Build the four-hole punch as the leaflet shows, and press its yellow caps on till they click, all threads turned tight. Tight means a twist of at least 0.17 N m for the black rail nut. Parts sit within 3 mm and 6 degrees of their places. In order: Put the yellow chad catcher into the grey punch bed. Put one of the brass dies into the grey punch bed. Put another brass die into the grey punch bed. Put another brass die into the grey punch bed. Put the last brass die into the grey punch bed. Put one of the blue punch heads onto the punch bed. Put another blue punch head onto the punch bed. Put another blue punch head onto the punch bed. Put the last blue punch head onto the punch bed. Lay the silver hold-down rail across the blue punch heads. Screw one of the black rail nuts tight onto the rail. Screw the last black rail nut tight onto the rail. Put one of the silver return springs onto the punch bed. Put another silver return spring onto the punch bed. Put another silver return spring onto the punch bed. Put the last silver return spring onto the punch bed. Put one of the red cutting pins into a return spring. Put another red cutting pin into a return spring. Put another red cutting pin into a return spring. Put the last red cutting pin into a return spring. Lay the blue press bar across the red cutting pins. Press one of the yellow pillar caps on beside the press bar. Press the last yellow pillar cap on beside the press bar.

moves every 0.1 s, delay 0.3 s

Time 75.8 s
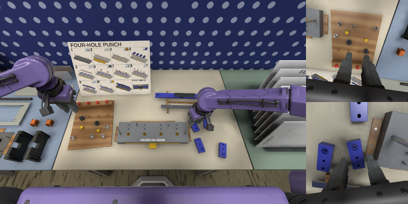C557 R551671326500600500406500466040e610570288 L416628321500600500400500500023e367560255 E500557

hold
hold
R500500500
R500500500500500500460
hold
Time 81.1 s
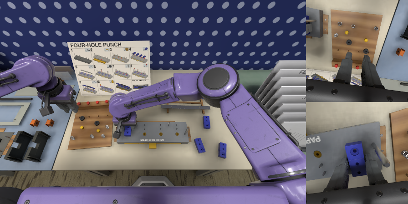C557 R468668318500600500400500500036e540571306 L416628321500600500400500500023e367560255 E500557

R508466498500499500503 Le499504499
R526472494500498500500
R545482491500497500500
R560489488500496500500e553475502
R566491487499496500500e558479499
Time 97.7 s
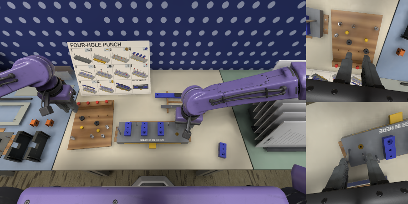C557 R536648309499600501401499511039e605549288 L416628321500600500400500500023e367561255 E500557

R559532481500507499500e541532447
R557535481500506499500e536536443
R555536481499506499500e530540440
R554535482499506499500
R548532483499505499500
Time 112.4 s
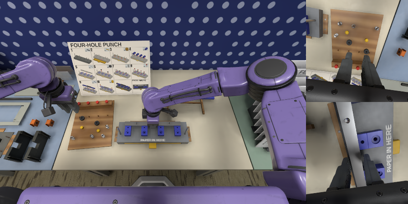C557 R498663322500600500499500400029e570567308 L417631322500600500400500500031e367560256 E500557

R566474498500536500500e556474471 L512563510
R567474498500537499500e556477466 L512560510
R566475499499537499500e555481461 L509550508
R566475499499537499500e552485457 L507537506
R567475499499537500500e550489452 L504521503
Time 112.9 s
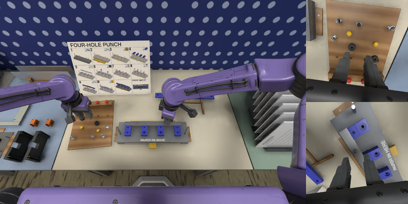C557 R521650322499600501456500410029e594554297 L421657326499600499400499500031e374561273 E500557

R567474498499537500500e547494448
R567474498499538499500e544501446
R566475498499538499500
R564476498499536499500
R561477499499534499500
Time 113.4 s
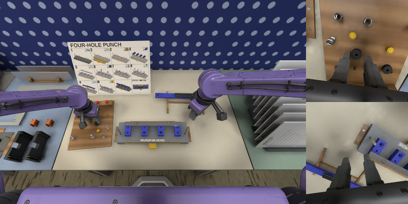C557 R550639321499600501416499446029e616550276 L424670328500600500400500500031e378564279 E500557

R551481499499528499500
R539486499499522499500
R523492499499513499500
hold
hold
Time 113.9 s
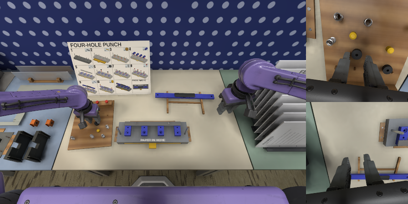C557 R573630321499600500401499489029e626555258 L424669328500600500400500500031e378564279 E500557

hold
hold
L500508499
L501515499
L500520499
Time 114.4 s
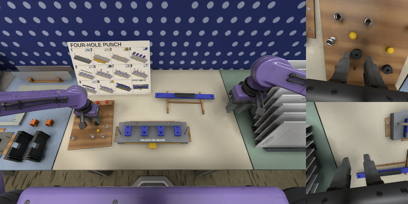C557 R579628320500600500400500500029e628557254 L424670328500600500400500500031e378564279 E500557

L500518499
L500512499
hold
hold
L500500500
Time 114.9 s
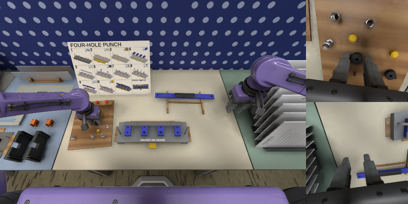C557 R579628320500600500400500500029e628557254 L424675328500600500400500500031e379566281 E500557

hold
L500500500500500500469
L500500500
hold
hold
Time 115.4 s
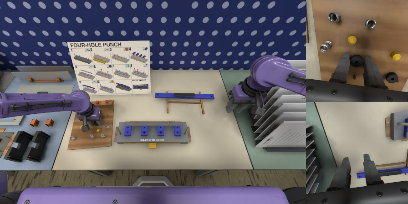C557 R579628320500600500400500500029e628557254 L424677328500600500400500500030e380567282 E500557

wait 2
L500490500
L503480500
L515473499500498500500e499489497
L531473498500495500500e506490506
L548475497500490500500
L559477497500485500500
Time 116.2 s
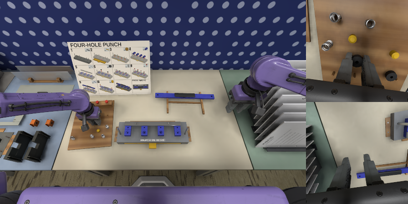C557 R579628320500600500400500500029e628557254 L425673328500600500400500500023e379564281 E500557

L565479497500481500500
L566480496500479500500e539483531
L567480496500479499500e542484529
L567481495500479499500e546485527
L567483496500479499500e551486526
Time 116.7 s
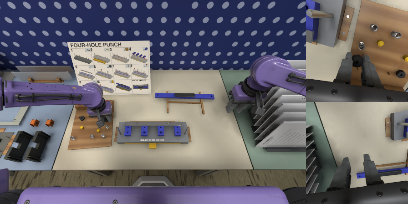C557 R579628320500600500400500500029e628557254 L443663327499600500401499484023e387559289 E500557

L568487496500479499500e553488523
L569491496500478499500e558493521
L569494496500478499500e560495517
L569495496500478500500e561499514
L569496496500478500500e561499509
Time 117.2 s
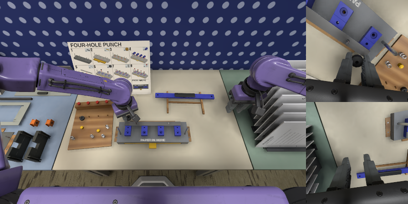C557 R579628321500600500400500500029e628557254 L472656325499600500411500454023e408553301 E500557

L568496496500479499500e560501505
L565497496501480499500e557503501
L553497497501484499500e545505499
L539498498501488499500
L522499499500493499500
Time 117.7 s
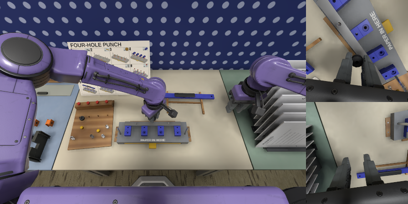C557 R579628320500600500400500500029e628557254 L504654323499600499433499426023e440552306 E500557

hold
hold
hold
hold
L500506499
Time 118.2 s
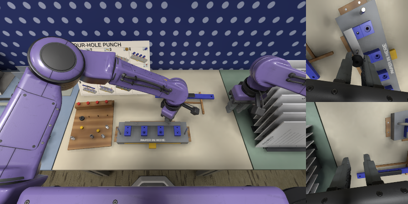C557 R579628320500600500400500500029e628557254 L517653322500600500444500417023e448553305 E500557

L500512499
L500516499
L501515499
L500513499
L500512500e501510502
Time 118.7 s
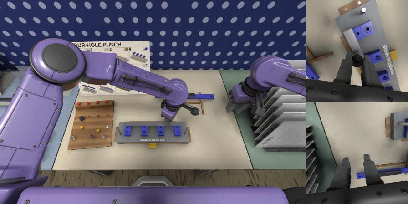C557 R579628321500600500400500500029e628557254 L518655322500600500444500417023e449554306 E500557

L500510500
L500509500
L500506500
hold
hold
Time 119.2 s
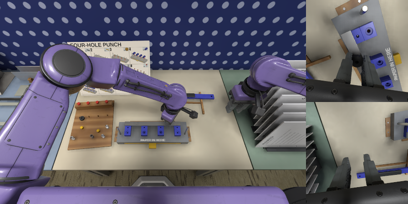C557 R579628320500600500400500500029e628557254 L518661322500600500444500417023e450559306 E500557

L500500500501524500500
L500500500500548500500e489514504
L500500500500567500500
L500500500500572499500e484524506
Re501502499 L500500500500573500500
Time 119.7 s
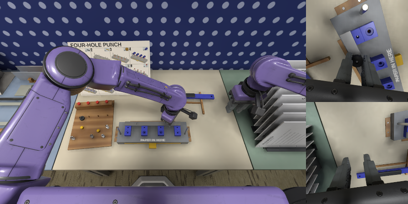C557 R579628321500600500400500500029e628557254 L518662322500600500433500426022e450560307 E500557

L500500500500573500500
L499501500500573500500e488519502
L499501500500574500500
L499500500500574500500e491520501
L499500500500574500500
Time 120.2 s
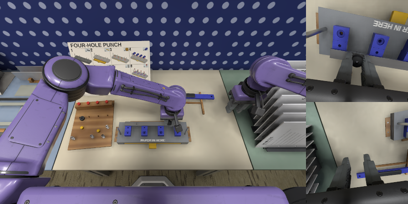C557 R579628320500600500400500500029e628558254 L518662322500600500402500522022e444569308 E500557

L499500500500573501500e494520500
L499501500500573501500
L500501500500573501500e496517499
L500501500500574500500e496516499
L500501500500574500500e495517498
